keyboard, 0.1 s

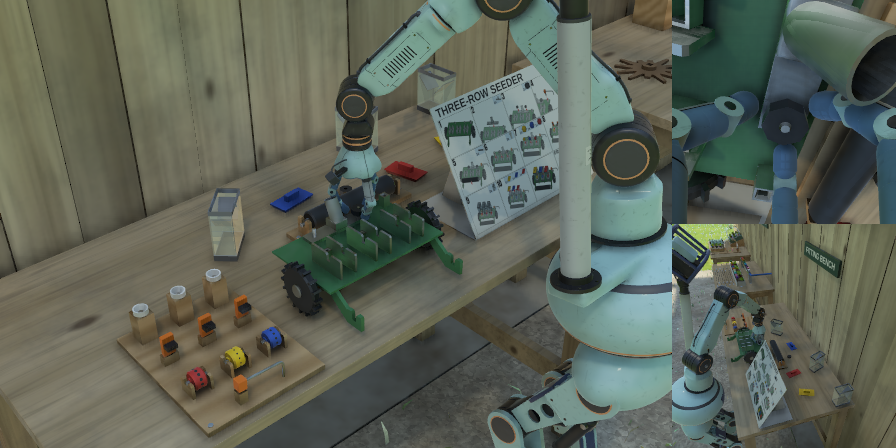R 14 961 1534, 0 100 0, -42 0 91, 39, tips 0 -28 147, 24 14 146, -23 15 146. Base. Camera 1054, -2 55 84, 100 4 0

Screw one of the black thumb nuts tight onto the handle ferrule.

-
